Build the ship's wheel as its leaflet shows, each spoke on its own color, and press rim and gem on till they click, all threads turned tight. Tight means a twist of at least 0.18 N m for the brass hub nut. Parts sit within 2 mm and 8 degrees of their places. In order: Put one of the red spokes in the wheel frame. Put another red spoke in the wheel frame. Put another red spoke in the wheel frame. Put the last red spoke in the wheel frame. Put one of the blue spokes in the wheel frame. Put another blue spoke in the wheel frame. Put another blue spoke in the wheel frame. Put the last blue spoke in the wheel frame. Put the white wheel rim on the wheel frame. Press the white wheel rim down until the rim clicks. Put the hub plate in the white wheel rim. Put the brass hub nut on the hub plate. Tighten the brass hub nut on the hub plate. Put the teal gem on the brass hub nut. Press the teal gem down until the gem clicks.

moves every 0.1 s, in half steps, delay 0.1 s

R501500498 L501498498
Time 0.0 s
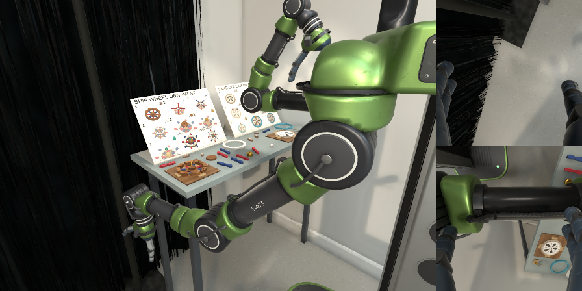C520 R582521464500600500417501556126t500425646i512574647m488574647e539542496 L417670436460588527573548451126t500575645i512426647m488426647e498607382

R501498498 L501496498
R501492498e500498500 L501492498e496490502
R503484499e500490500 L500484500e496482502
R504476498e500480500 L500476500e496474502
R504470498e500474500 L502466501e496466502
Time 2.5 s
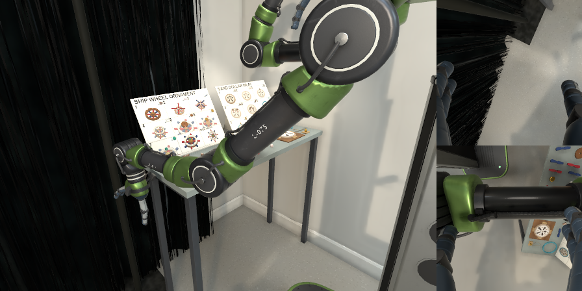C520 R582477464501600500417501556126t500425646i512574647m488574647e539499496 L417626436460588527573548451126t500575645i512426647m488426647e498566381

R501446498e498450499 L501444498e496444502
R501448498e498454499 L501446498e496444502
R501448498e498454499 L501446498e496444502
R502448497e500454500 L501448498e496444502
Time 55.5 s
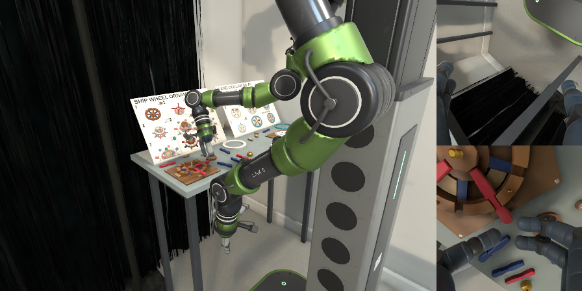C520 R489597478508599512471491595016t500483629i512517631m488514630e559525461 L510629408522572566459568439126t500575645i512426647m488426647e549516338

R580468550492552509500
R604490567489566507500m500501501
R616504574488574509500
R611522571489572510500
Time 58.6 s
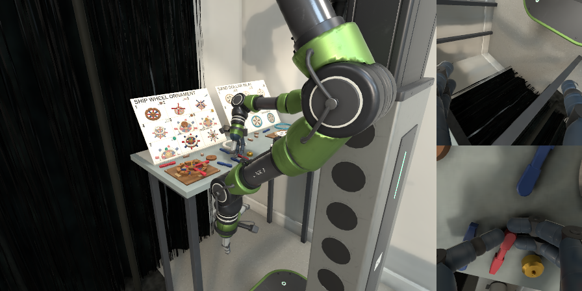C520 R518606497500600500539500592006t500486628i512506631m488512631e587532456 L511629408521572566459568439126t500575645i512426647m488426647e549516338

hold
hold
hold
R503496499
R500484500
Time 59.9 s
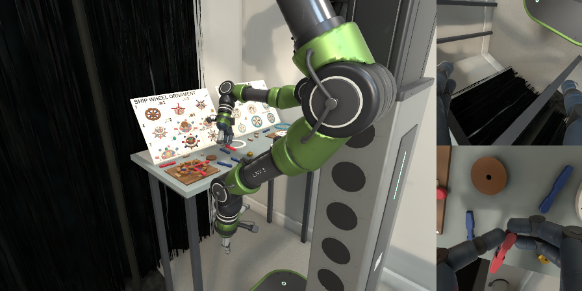C520 R503592492501600500538499592005t500487629i512507630m488512631e579530459 L511629408521572566459568439126t500575645i512426647m488426647e549516338

R377478459500496500500
R377462459500496500500
R379448460500496500500
R381442461500496500500
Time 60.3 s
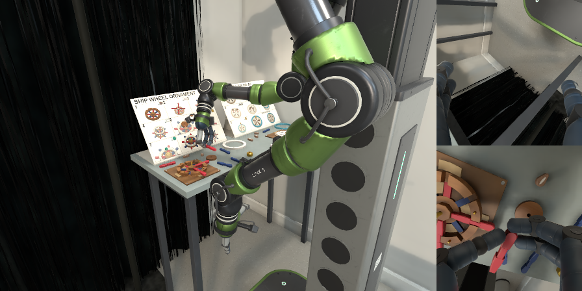C520 R482589486502600500536499593005t500487629i512507630m488512631e564526464 L511629408522572566459568439126t500575645i512426647m488426647e549516338

R393444464
R411452470
R439466477500498500500
R462478486
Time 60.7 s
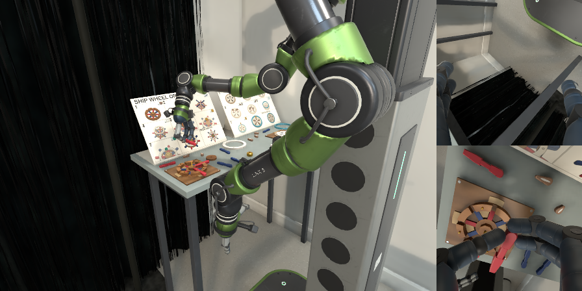C520 R463580480503600500534499594005t500487629i512507630m488512631e548519466 L510629408522572566459568439126t500575645i512426647m488426647e549516338

R484488492
R495494497
hold
hold
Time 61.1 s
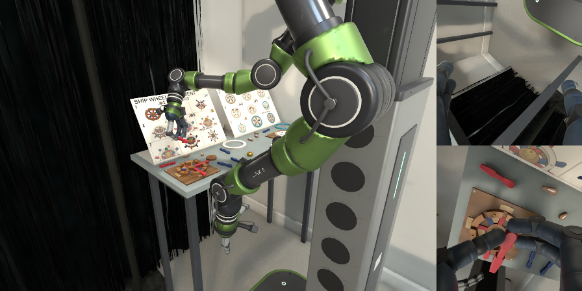C520 R458578478503600500533499594005t500487629i512507630m488512631e544516467 L510629408522572566459568439126t500575645i512426647m488426647e549516338

hold
R503502499 L503504499
R503514499e500516500 L503514499e500516500
R503532499e500534500 L503532499e500534500
R503550499e500550500 L500550500e501550503
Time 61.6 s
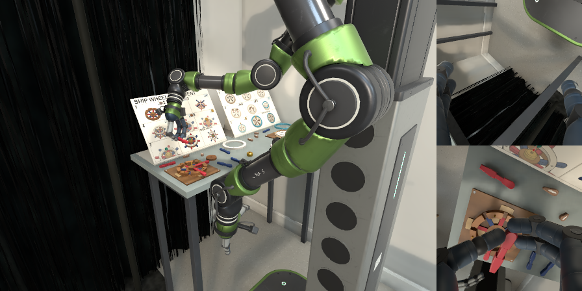C520 R458579478503600500533499594005t500487629i512507630m488512631e543516467 L511630408522572566459568439126t500575645i512426647m488426647e548516338

R503562499e500554500 L500564500e497558505
R501562498e500554500 L500564500e497558505
R501558498e500554500 L503560499e498556503
R501552498e500554500 L503552499e500554500
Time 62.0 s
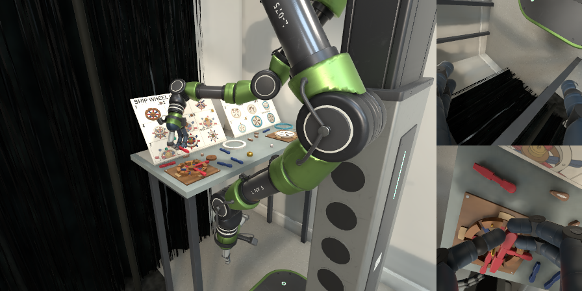C520 R458589478503600500533499594005t500487629i512507630m488512631e543525467 L510641408522572566459568439126t500575645i512426647m488426647e548525339

R503552499e500554500 L503552499e501554498
R503548499e502556501 L501548498e502552497
R502540501e502554501 L501540498e506548494
R502522501
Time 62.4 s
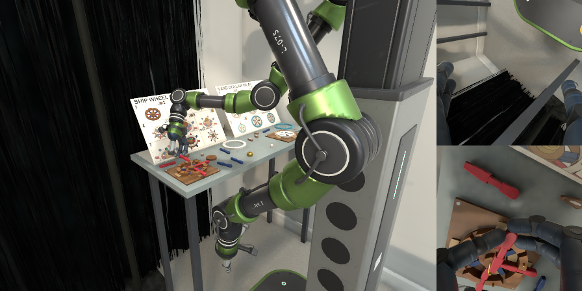C520 R458598478503600500533499594005t500487629i512507630m488512631e543534467 L511649408522572566459568439126t500575645i512426647m488426647e548534339

hold
hold
hold
L502502501
hold
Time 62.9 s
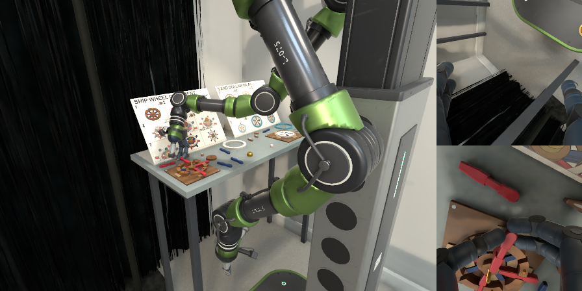C520 R458600478503600500533499594005t500487629i512507630m488512631e544538467 L511651407522572566459568439126t500575645i512426647m488426647e549538338

hold
R503502499
R503504499499500502500
R504510498
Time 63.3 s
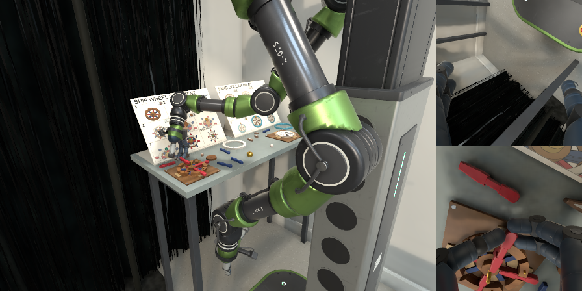C520 R458600478503600500533499594005t500487629i512507630m488512631e543538467 L511652408522572566459568439126t500575645i512426647m488426647e548538338

R503514499
R503516499
R503516499
hold
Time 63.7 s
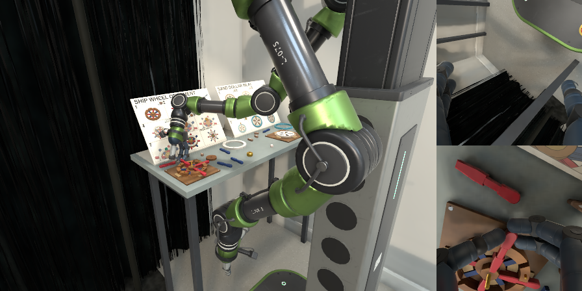C520 R458602478502600500533499594005t500487629i512507630m488512631e544538467 L511652408522572566459568439126t500575645i512426647m488426647e548538338

hold
hold
hold
Rt500501499m500498499
R500496500t500499500m500499500
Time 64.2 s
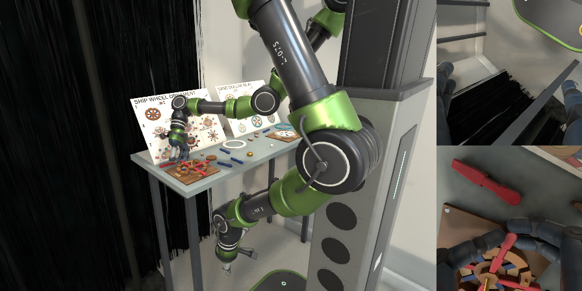C520 R458604478502600500533499594005t500487629i512507630m488512631e544538467 L511652408522572566459568439126t500575645i512426647m488426647e548538338

R500494500t500498500i500502500m500502500
R503488499t500497500i500503500m500503500
R503478499t500496500i500505500m500505500
R503464499502502501500i500506500
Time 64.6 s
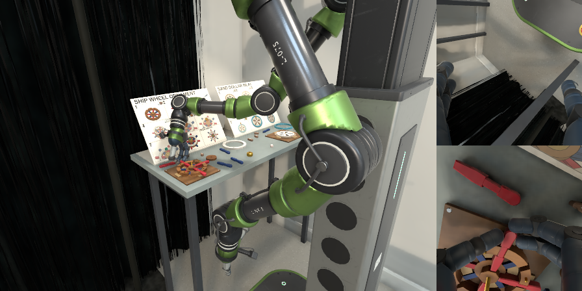C520 R458603478502600500533499594009t500485629i512509630m488514631e544538467 L511652408522572566459568439126t500575645i512426647m488426647e548538338

R500444500503504502500i500507500
R499434502509510505500m500500499
R496444507514518508500i500503501
R494468510521526512500i500502501
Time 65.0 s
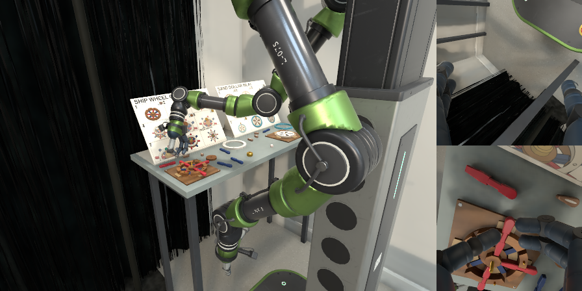C520 R457594478500600503537497593017t500482629i512515630m488517631e545539466 L511652408522572566459568439126t500575645i512426647m488426647e548538338

R490486513526534515500
R489496514532540517500
R486498515536542514500
R486502515538542514500
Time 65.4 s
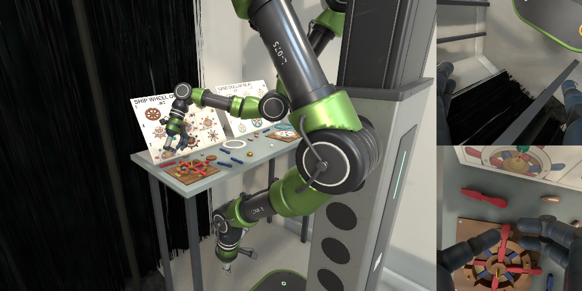C520 R455591481495598519555487583017t500482629i512517631m488517631e550543463 L511652408522572566459568439126t500575645i512426647m488426647e548538338

R486510512536538510500
R488522512530532509500
R492528509522522506500
R496528507514514504500
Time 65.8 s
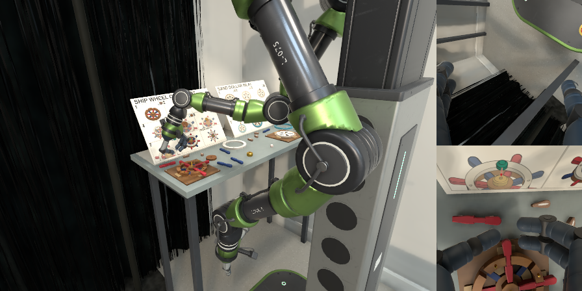C520 R453594484496592538572476565017t500482629i512517631m488517631e552544458 L511652408522572566459568439126t500575645i512426647m488426647e548538338

R499520502
hold
hold
hold
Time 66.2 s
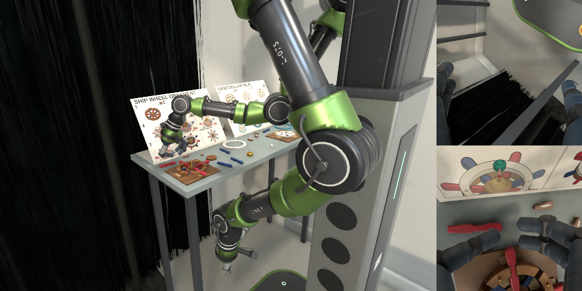C520 R452597485497590543575474561017t500482629i512517631m488517631e552545457 L511652408522572566459568439126t500575645i512426647m488426647e548538338

hold
R491510518500502500500
R484524535
R484532535
R490536520
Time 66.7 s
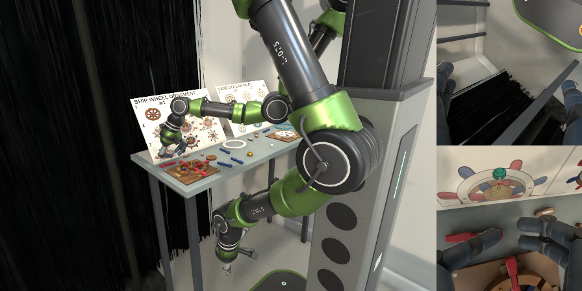C520 R451599488497590543575474560017t500482629i512517631m488517631e550544458 L511652408522572566459568439126t500575645i512426647m488426647e548538338

R498530508
R503522499
R509512493
R514506488
